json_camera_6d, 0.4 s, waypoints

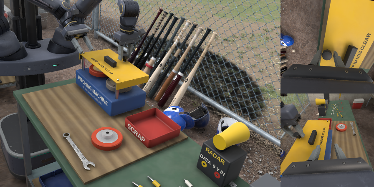R -246 -199 1284, 53 83 -16, -68 30 -67, 48. L -73 -175 1344, -12 86 50, -73 27 -63, 42. Base. Camera 736, 11 -86 -50
{"right": {"position": [-0.246, -0.199, 1.284], "rotation": [0.514, -0.465, -0.721, -0.675, 0.299, -0.674], "gripper": 0.048}, "left": {"position": [-0.073, -0.175, 1.344], "rotation": [0.674, 0.437, -0.595, -0.729, 0.266, -0.631], "gripper": 0.042}, "base": [0.000, 0.000, 0.000]}

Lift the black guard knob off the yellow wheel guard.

{"right": {"position": [-0.246, -0.199, 1.284], "rotation": [0.514, -0.465, -0.721, -0.675, 0.298, -0.674], "gripper": 0.048}, "left": {"position": [-0.074, -0.175, 1.344], "rotation": [0.590, 0.461, -0.663, -0.799, 0.215, -0.561], "gripper": 0.002}, "base": [0.000, 0.000, 0.000]}
